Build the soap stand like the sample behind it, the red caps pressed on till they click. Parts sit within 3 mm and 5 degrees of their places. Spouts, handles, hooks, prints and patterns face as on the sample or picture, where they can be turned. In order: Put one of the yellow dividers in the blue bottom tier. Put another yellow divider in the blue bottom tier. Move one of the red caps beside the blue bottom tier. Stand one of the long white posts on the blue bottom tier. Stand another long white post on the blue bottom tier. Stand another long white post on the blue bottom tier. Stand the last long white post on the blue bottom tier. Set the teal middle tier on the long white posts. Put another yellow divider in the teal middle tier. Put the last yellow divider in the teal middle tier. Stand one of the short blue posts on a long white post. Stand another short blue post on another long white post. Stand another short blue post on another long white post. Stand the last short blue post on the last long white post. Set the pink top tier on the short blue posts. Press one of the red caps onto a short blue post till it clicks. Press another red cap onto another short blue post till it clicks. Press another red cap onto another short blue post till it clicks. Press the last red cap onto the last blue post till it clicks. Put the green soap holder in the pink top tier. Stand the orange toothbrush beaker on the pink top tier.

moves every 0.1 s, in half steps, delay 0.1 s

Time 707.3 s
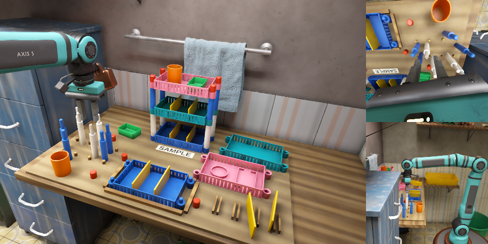C528 R425597425501600500401501515033

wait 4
R500498497
hold
R500496497
hold
hold
R500514497
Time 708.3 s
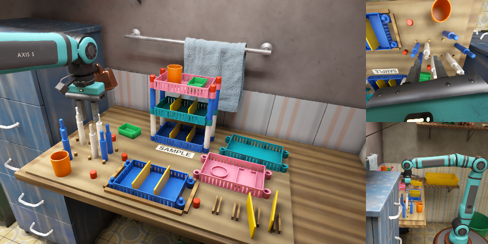C528 R425597425501600500401500515033

R501530496
R501550496
R500560497
R500556497
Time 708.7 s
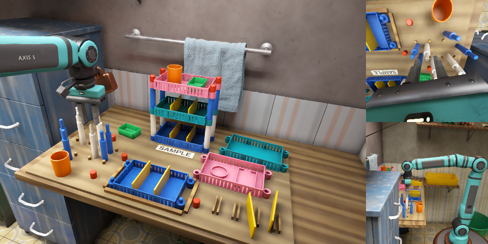C528 R426601425501600500401500515033

R500546497
R500528497
hold
hold
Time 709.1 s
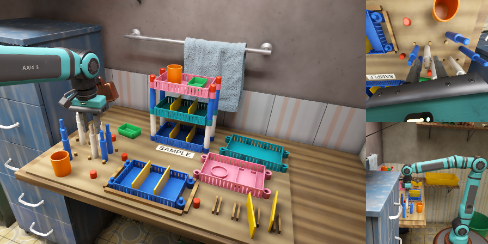C528 R426609425501600500401500515033

R499500499500500500467
hold
hold
hold
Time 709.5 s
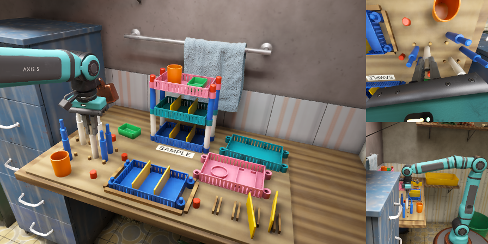C528 R426610425501600500401500515011

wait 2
R500482500
R499464496
R496444482
R495432458
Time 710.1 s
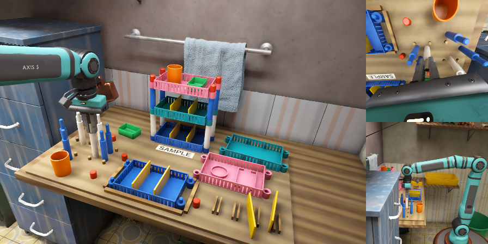C528 R426607425501600500401500515011

R508428428
R529428401
R562436392
R587444395
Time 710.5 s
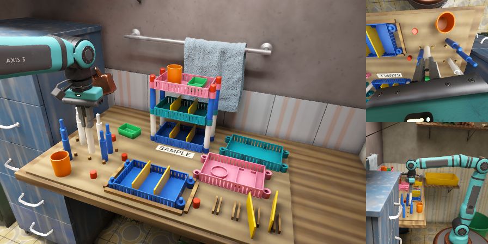C528 R427597415500600501401500515011

R611456408
R625464416
R635476421
R639484425
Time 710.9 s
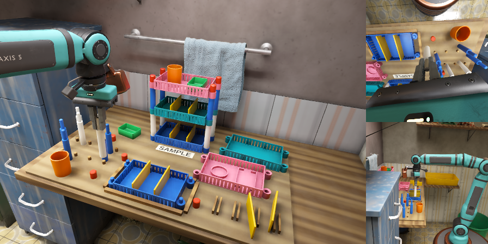C528 R444590400500600501401500515011

R644492426
R644498429
R644504426
R642510428
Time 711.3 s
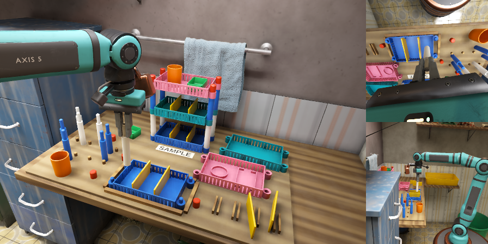C528 R465589390500600501401500515011

R642514428
R639520428
R632522432
R618524437
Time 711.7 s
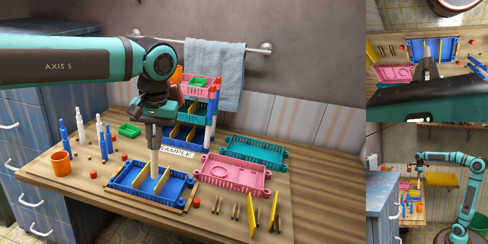C528 R487591379500600501401500515011

R598526449
R575528460
R548526475
R524522488
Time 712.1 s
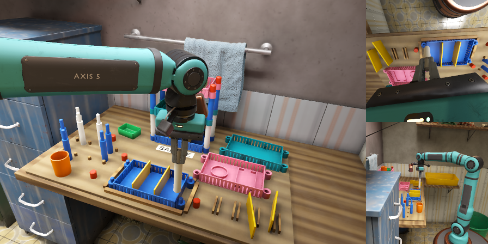C528 R502595371500600501401500515011

hold
hold
hold
hold
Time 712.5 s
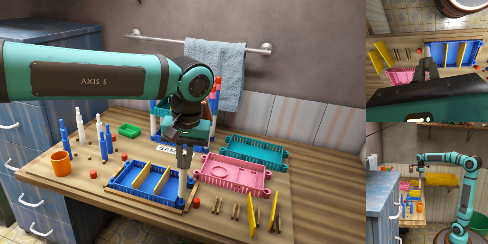C528 R504598370500600500401500515011

hold
hold
R496498499
R494498500
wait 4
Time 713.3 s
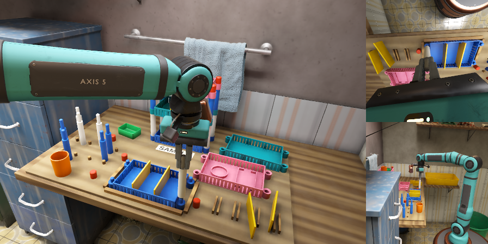C528 R503598370500600500401500515011

R499504499
R499510499
R499518499
R497522500
R497524500
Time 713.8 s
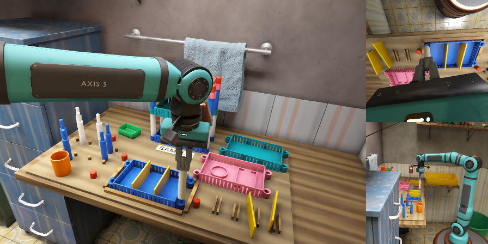C528 R504599370500600500401500515011

R497524500
R497524500
R499528499
R500528500
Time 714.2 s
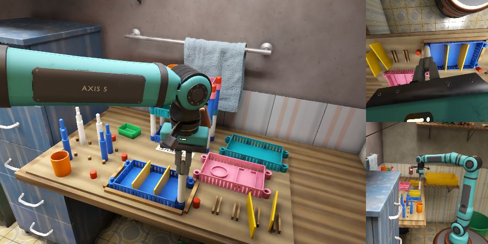C528 R503603370501600500401501515011

R500526500
hold
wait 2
R497508500
R497502500500500500510
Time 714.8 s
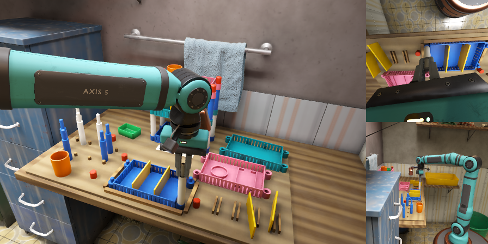C528 R503604370500600500401500515011

R497500500
hold
R499498499501500499500
hold
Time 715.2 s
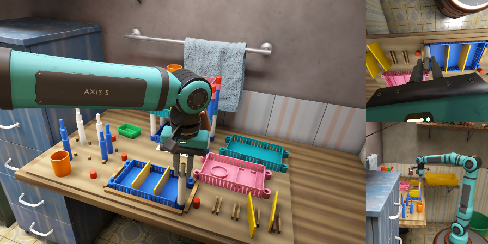C528 R503605371500600500401500515021

hold
hold
R499484499
R499468499
R497444500
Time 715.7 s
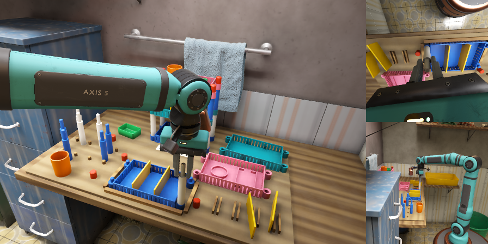C528 R504605370500600501401500515021

R491428503
R471420522
R444426546
R414446573
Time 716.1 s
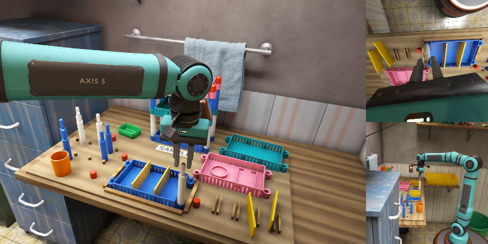C528 R503596371501600501401501515021

R394468589500500500511
R384486599
R382496602
R380504604
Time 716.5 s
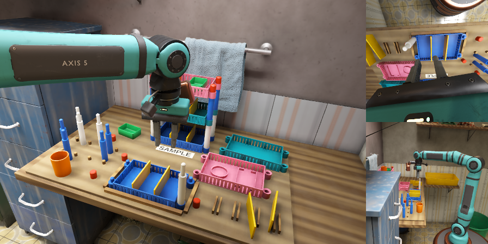C528 R489589383501600500401501515032

R382510605
R382514605
R383516606
R386514609
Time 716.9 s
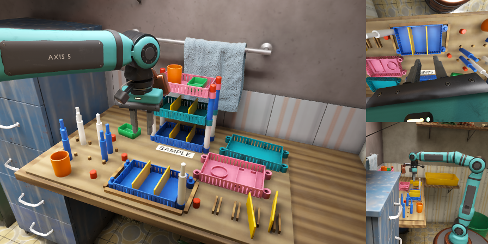C528 R472590399501600500401501515032

R387514611
R389510612500500503500
R387508611
R384506611
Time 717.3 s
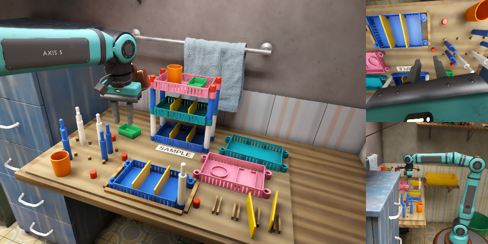C528 R454592416501600500401501515032

R386506609
R392506601
R402508591
R419510574
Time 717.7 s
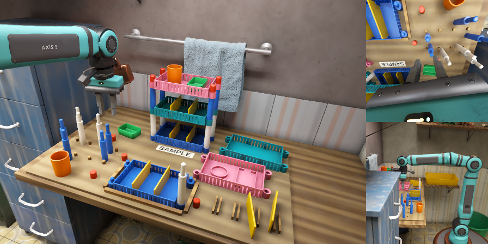C528 R437593433501600499401501515032

R436516557
R460518536
R479516518
hold
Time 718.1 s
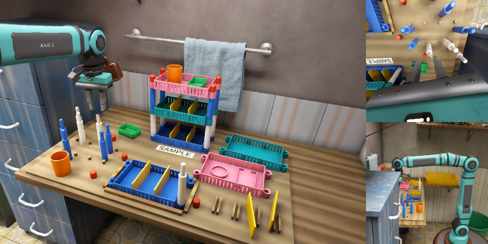C528 R426596443501600500401501515032

hold
hold
hold
hold
hold
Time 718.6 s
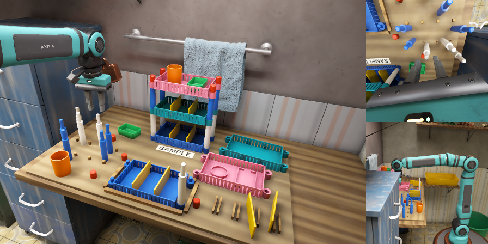C528 R425597444500600500401500515032

R501498499
R503498497
hold
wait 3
R499514499
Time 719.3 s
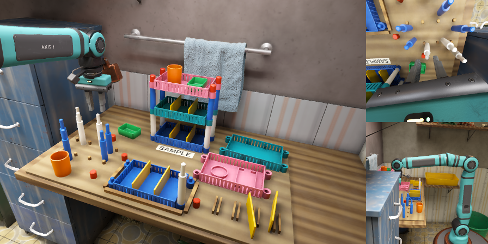C528 R426597444500600500401500515032

R499530499
R499550499
R500560497
R500556497
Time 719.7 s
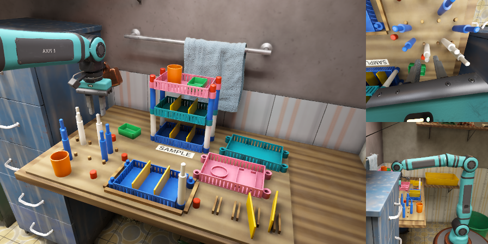C528 R426602444500600500401500515032

R499548496
R500528497
hold
hold
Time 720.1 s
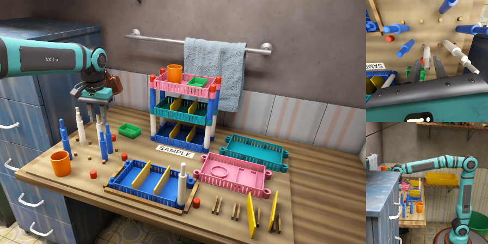C528 R426609444500600500401500515032

R499498499500500500468
R499498499
hold
hold
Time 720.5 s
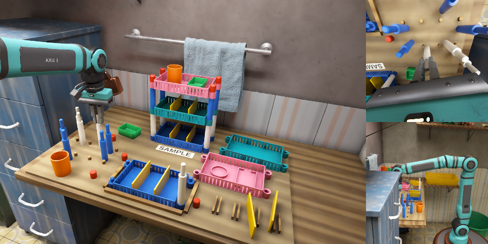C528 R426610444500600500401500515011

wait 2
R500482497
R503466497
R513442499
R530428499
R562424498
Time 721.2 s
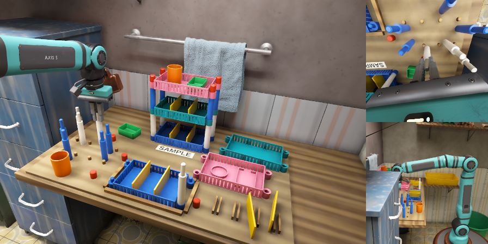C528 R426606444500600500401500515011

R591426492
R611434473
R615442452
R608452425
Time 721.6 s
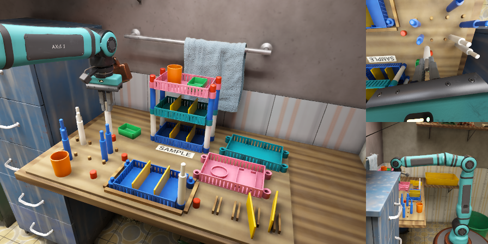C528 R437595443500600500401500515011

R601460406
R597472393
R597480391
R603492396
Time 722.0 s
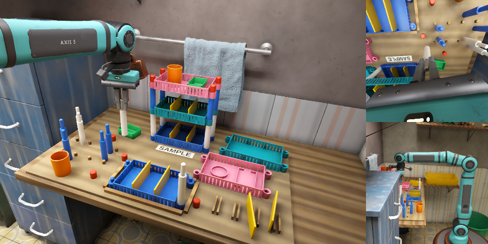C528 R453589431500600500401499515011

R608498402
R614504408
R618508412
R621512418
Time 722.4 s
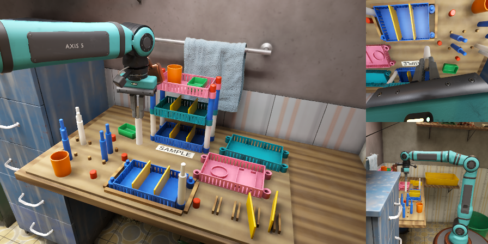C528 R470588416499600500401499515011

R624514421500500497500
R625516425
R625518428
R618520435
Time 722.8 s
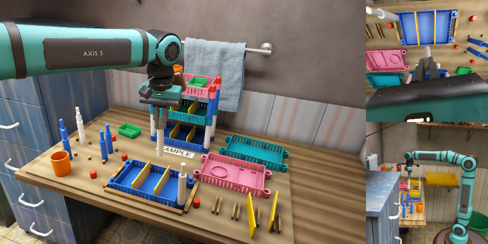C528 R488590404500600500401500515011

R607524443
R587526454
R567526465499500499500
R541524476
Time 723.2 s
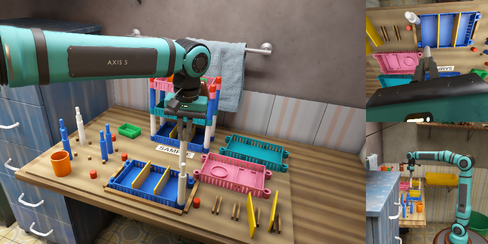C528 R506594395500600501401500515011

R521518487
R506512494
hold
hold
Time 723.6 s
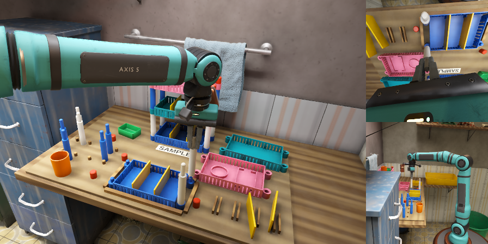C528 R511597392500600500401500515011

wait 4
R496496501
hold
hold
R497504500
